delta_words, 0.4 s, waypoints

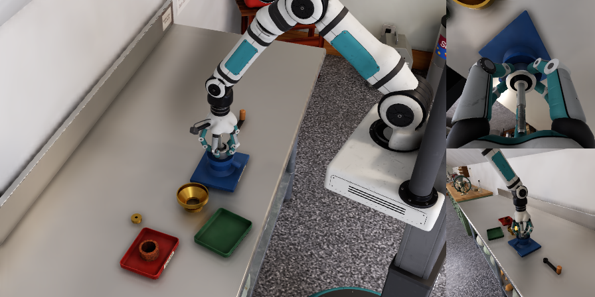R -4 1231 1411, 0 100 0, 30 0 95, 50, tips 0 -32 146, 31 -10 146, 19 27 146, -19 27 146, -31 -10 146. Base. Camera 1335, 0 66 75, 100 0 0

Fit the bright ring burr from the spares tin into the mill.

R down 3 open 2t500498500i501500500m500501500r500501500l499500500 B500500500
